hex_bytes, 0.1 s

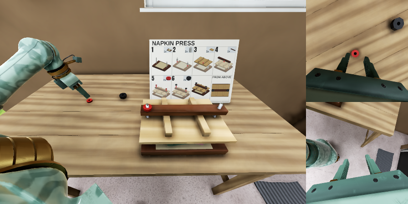R 394 211 -111, -2 91 42, 86 -20 47, 50. L -341 302 407, 16 97 20, 78 0 -63, 43. Base. Head 34 41. Camera 360, 0 66 75, 100 0 0

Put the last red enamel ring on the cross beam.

8008008008008008008B47FA7F08538008008009D0800800800800800
